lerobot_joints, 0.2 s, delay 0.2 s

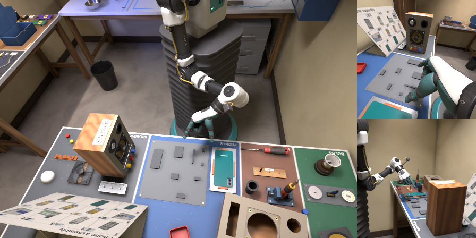R joints 5 -1 99 -54 -113 134, 340 -381 142, 28 -46 -84, -79 -61 7, 66, tips 15 -9 124, 15 102 125, 6 43 74, -10 40 66, -21 39 60. Torso joints 399. Base. Camera 650 -675 867, -49 33 -81, 66 75 -9
{"j1.pos": 5.4, "j2.pos": -0.5, "j3.pos": 99.1, "j4.pos": -53.8, "j5.pos": -113.2, "j6.pos": 134.3, "grip.pos": 69, "thumb_x.pos": 14.9, "thumb_y.pos": -8.9, "thumb_z.pos": 123.9, "index_x.pos": 14.8, "index_y.pos": 101.9, "index_z.pos": 124.9, "middle_x.pos": 6.2, "middle_y.pos": 43.2, "middle_z.pos": 73.8, "ring_x.pos": -10.0, "ring_y.pos": 40.2, "ring_z.pos": 66.1, "little_x.pos": -21.5, "little_y.pos": 39.0, "little_z.pos": 59.7, "t1.pos": 398.6, "forward.pos": 0.0, "left.pos": 0.0, "turn_left.pos": 0.0}

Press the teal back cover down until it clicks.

{"done": true}
